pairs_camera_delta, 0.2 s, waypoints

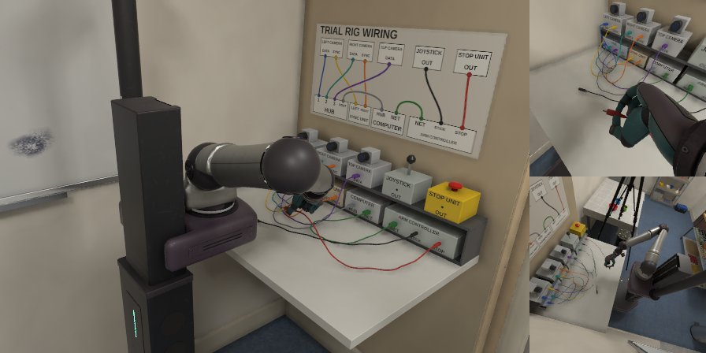R 79 107 1244, -48 70 53, 47 -30 83, 1, tips 18 34 107, 19 54 108, 7 46 63, -10 43 55, -22 42 50. Base. Camera 683, 4 -93 -36

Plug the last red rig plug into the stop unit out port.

position x=+35 y=-2 z=-8 rotation rx=+0.0 ry=+12.1 rz=+4.8 grip=-1 thumb thumb_x=+2 thumb_y=+19 thumb_z=-12 index index_x=+4 index_y=-19 index_z=-14 middle middle_x=+0 middle_y=+0 middle_z=+0 ring ring_x=+0 ring_y=+0 ring_z=+0 little little_x=+0 little_y=+0 little_z=+1 | base forward=+0 left=+0 turn_left=+0.0
